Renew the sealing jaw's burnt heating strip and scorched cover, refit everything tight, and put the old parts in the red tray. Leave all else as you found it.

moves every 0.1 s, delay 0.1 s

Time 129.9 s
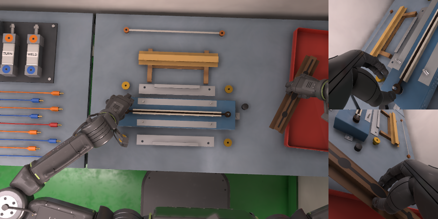C584 R609788296508600496411509544017t512523604i519553605m505552606r492536547l482535543e648734219 L466786281500600500455500411032t513483604i520438605m506438605r492466556l482467550e398739212

R563502509499478497500e489502524
R555502508499480498500e486498527
R539502506500485498500e486492524
R525500503500490498500e488489518
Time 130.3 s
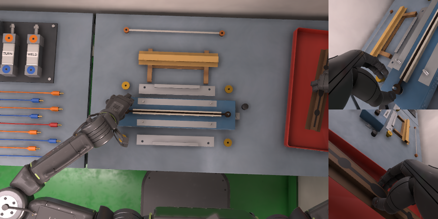C584 R631789299510599497403510521017t512523604i519553605m505552606r492536547l482535543e645735225 L467785281500600500455500411032t513483604i520438605m506438605r492466556l482467550e398739212

R512499501e492490511
hold
hold
R500499500
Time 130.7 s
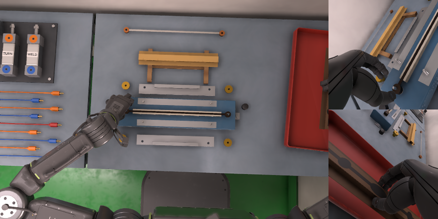C584 R637789300511599498401511512017t512523604i519553605m505552606r492536547l482535543e643732229 L466785281500600500455500411032t513483604i520438605m506438605r492466556l482467550e398739212

R500499500500500499500
hold
R498505499t501511498
R496515499
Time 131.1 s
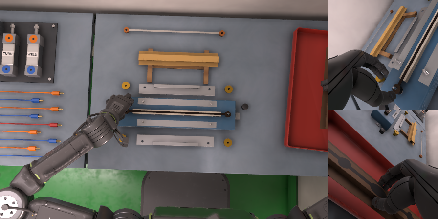C584 R637789301512599498401512512017t512523604i519553605m505552606r492536547l482535543e642732230 L466786281500600500455500411032t513483604i520438605m506438605r492466556l482467550e398739212

R496527500
R497536500
R498535500
R498527500501500499500
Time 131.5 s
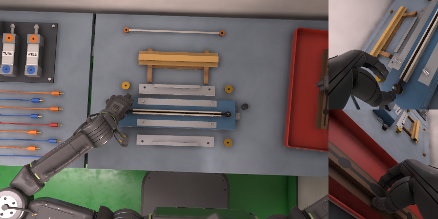C584 R636796301512599498401512512017t513523605i519553605m505552606r492536547l482535543e642735231 L466786281500600500455500411032t513483604i520438605m506438605r492466556l482467550e398739212

R499516499t500506499i500498500m500497499
Rt499500500i500499500m500499500
Rt500499500i500501500m500501500
Rt500499500i500502500m500502500
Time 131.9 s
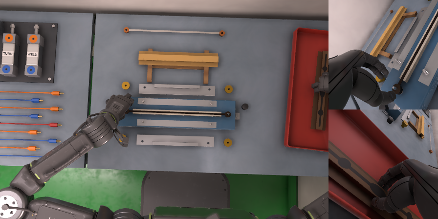C584 R636804301513599499402513512018t513522605i519553605m506553606r492536547l482535543e642738232 L466786281500600500455500411032t513483604i520438605m506438605r492466556l482467550e398739212

Rt500499500i500503500m500503500
Rt500498500i500503500m500503500
Rt500494500i500507500m500509500r500498502l500500501
Rt500496500r500499503l500498504
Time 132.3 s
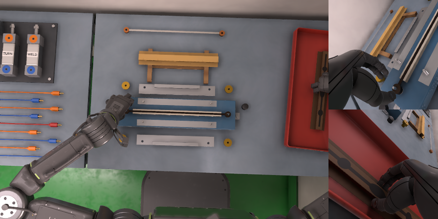C584 R636804301513599499402513512022t513521605i519556605m505555606r492536547l482535543e642738231 L466786281500600500455500411032t513483604i520438605m506438605r492466556l482467550e398739212

Rm500507499r500498506
Rr500500504l500499502
Rr500500502l500500501
Rm500499500r500500502l501500501
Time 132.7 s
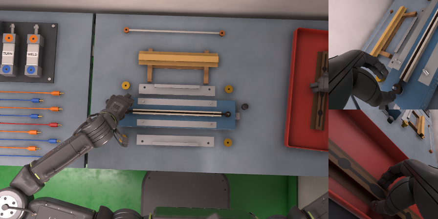C584 R636804301513599499402513512033t512517605i519561605m506563605r492534552l482533547e642738231 L466786281500600500455500411032t513483604i520438605m506438605r492466556l482467550e398739212

Ri501501500
Rl500500501
Rr500500502l500500501
Ri500501500l500500501
Rl500500501
Rl500500501
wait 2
R499500499
R498499499
hold
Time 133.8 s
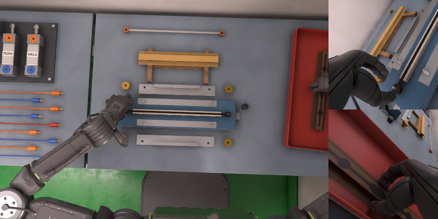C584 R636804301513599499402513512033t512516605i520562605m505563605r492534556l482533549e642738231 L466786281500600500455500411032t513483604i520438605m506438605r492466556l482467550e398739212

hold
hold
R500491499 L499507499
R499482499t500504499i500498500m500498500 L499514499
R493473498500502501500t500507499i500495500m500496500 L499521499
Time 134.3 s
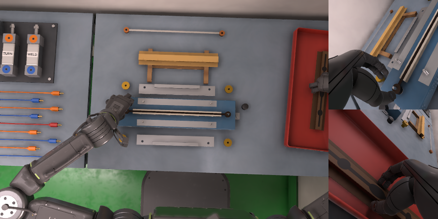C584 R636803301513599499402513512033t512516605i520562605m505562605r492534556l482533549e642738231 L466786281500600500455500411032t513483604i520438605m506438605r492466556l482467550e398739212

R483469497500505501500t500506500m500496500 L499522499
R466474494500511501500i500495500m500496500 L500519499
R451482492500516501500t501500500i500499500m500499500 L500514499t500498500i500503500m500502500
R438489489501521502500t500505498i499497499m500497499r500500499 Lt500495500i500505500m500505500
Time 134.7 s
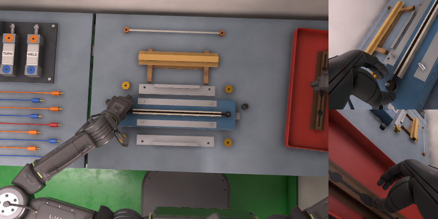C584 R631795300512599498402513517023t513523605i520557605m505558605r492534556l482533549e644734228 L466793281500600500455500411032t513483604i520438605m506438605r492466556l482467550e398740213

R431491488501523503500t500501500i499500500m500500501r500499500
R427491487502524503500t500504499i500498500m500498500r500500499 Lt500496500i500505500m500505500
R425492487502524503500t501507498i500497499m500497499r500500498l501500498 Lt500497500i500505500m500505500
R425492487502525503500t500498500i501499500m500498500r500500501l501500501e499496501 Lt500497500i500505500m500505500
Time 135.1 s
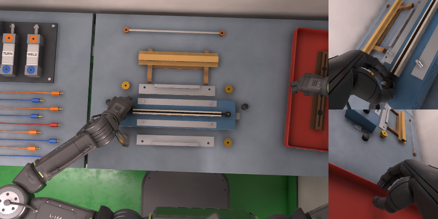C584 R610791297511599496409511540019t513525604i519556605m505557605r492534555l482533549e647733221 L466795281500600500455500411022t513478604i520444605m506443605r492466556l482467550e398741213

R425492487502525503500t500500501m500499500r500500501l500500501 Lt500497500i500505500m500505500
R425492487502525504500t500503500i500499500m500498500r500500499l500500499 Lt500496500i500505500m500505500
R425492487502524504500t500497501i500501501m500501501r500500501l500500501 Lt500501500i500505500m499500500
R425492487502524503500r500500501l500500501 Lt500497499i500501499m500501499
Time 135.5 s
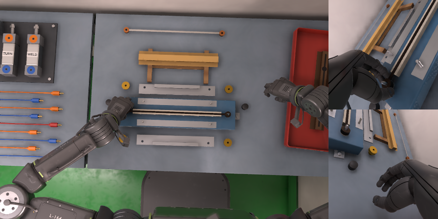C584 R586789293508600495424509564014t513527604i520554605m505554605r492534555l482533549e646730223 L466795281500600500455500411015t513476605i520449606m506448606r492466556l482467550e398741213

R425493487502524503500m500501500r500500501e468473539 Lt500492498i499502499m500503499r500500499l500500499
R426494486502525503500e458473545 Lt501487497i499504498m500506498r500500497l501500498
R426496486502525503500e451476548 Li499505498
R426497487502526503500e440480551 Lt501488497i499507498m499507497l501500498
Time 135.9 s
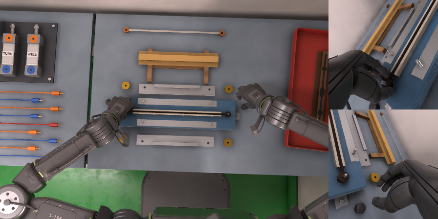C584 R562787289505600496444506583019t513524604i520556606m505555605r492534556l482533550e636722235 L466795281500600500455500411013t513475604i520449605m506449605r492466555l482467549e398741213

R426498487503525502500 Lr500500498l501500498
R426498487503525502500e421485547 Lr500500498
R426498486503525502500e412483539 Lr500500498l500500498
R426498486503525502500e404481529
